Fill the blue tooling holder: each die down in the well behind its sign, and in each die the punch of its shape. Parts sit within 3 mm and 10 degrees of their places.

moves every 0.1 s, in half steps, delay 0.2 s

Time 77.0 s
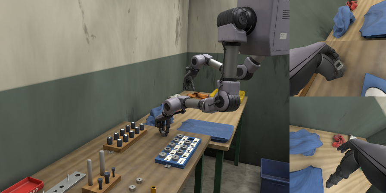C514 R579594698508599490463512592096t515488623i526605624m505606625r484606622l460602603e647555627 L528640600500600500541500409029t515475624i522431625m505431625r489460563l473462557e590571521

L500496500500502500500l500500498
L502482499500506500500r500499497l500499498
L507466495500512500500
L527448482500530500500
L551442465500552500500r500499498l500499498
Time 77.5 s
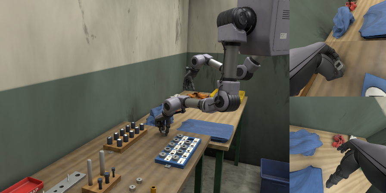C514 R579594698508599490463512592096t515488623i526605624m505606625r484606622l460602603e647555627 L529636600500600500537500407029t515475624i522431625m505431625r488459558l473462553e590571519

L575454448500572500500
L588472437499582498500
L597488434499586498500
L597498434501584497500
L591508438501572497500
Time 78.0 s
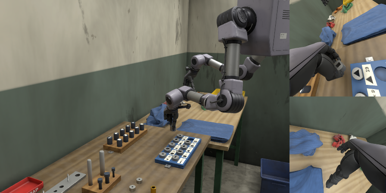C514 R579594698508599490463512592096t515488623i526605624m505606625r484606622l460602603e647555627 L545627589499600499485499401028t515475624i522431625m505431625r488458556l472461551e588566501

L573514449499554498500
L546524469499534498500
L521530486499516498500
L505522496
hold
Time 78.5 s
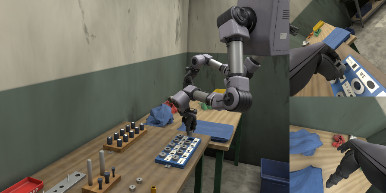C514 R580594698508599490463512592096t515488623i526605624m505606625r484606622l460602603e647555627 L563630576499600500439500420028t515475624i522431625m505431625r488458556l472461551e593564496

hold
hold
L499504498498502501500
L501510497
L502516499
L500516500501500502500
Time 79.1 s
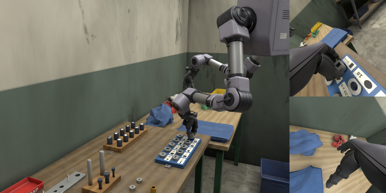C514 R579594698508599490463512592096t515488623i526605624m505606625r484606622l460602603e647555627 L563633576499600499438499422028t515475624i522431625m505431625r488458556l472461551e593564497

L498510501
L500504500
hold
hold
L499506498t502484496i499509498m500508497r500499500l500499500
